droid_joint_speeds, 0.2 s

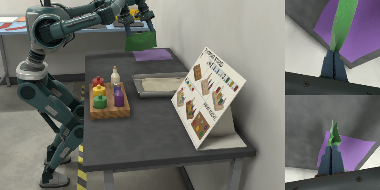R joints 106 12 -90 83 -83 85 43, 499 28 981, 19 12 -97, -48 88 1, 2. L joints 99 20 -85 57 85 -79 -116, 669 125 979, 38 -12 -92, -39 88 -28, 2. Torso joints 290. Base. Camera 244 -1919 1448, 16 90 -41, 99 -17 1

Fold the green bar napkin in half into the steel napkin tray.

[0.02, -0.07, -0.05, -0.15, -0.09, -0.04, 0.27, 1.00, -0.06, -0.26, 0.11, -0.52, 0.05, 0.18, -0.66, 1.00, 0.000, 0.000, 0.000, 0.00]
